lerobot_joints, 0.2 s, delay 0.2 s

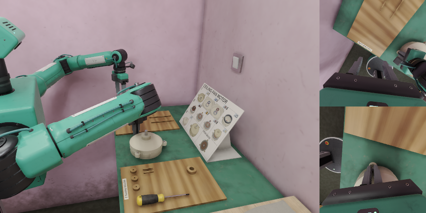R joints 101 -10 -115 73 -70 68 -25, 559 172 54, -1 0 -100, 98 19 -1, 8. L joints 100 62 -84 107 -81 103 -124, 539 348 231, -1 0 -100, 16 -99 0, 62. Torso joints 623. Base. Camera 207 -744 651, 43 80 -41, 88 -47 2
{"right_j1.pos": 101.4, "right_j2.pos": -9.8, "right_j3.pos": -114.7, "right_j4.pos": 72.7, "right_j5.pos": -69.8, "right_j6.pos": 68.4, "right_j7.pos": -24.6, "right_grip.pos": 7, "left_j1.pos": 99.8, "left_j2.pos": 61.8, "left_j3.pos": -84.2, "left_j4.pos": 107.0, "left_j5.pos": -80.9, "left_j6.pos": 102.7, "left_j7.pos": -124.2, "left_grip.pos": 56, "t1.pos": 623.5, "forward.pos": 0.0, "left.pos": 0.0, "turn_left.pos": 0.0}

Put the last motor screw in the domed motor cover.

{"right_j1.pos": 101.4, "right_j2.pos": -9.8, "right_j3.pos": -114.7, "right_j4.pos": 72.6, "right_j5.pos": -69.8, "right_j6.pos": 68.5, "right_j7.pos": -24.6, "right_grip.pos": 16, "left_j1.pos": 99.8, "left_j2.pos": 61.8, "left_j3.pos": -84.2, "left_j4.pos": 107.0, "left_j5.pos": -80.9, "left_j6.pos": 102.7, "left_j7.pos": -124.2, "left_grip.pos": 56, "t1.pos": 623.5, "forward.pos": 0.0, "left.pos": 0.0, "turn_left.pos": 0.0}
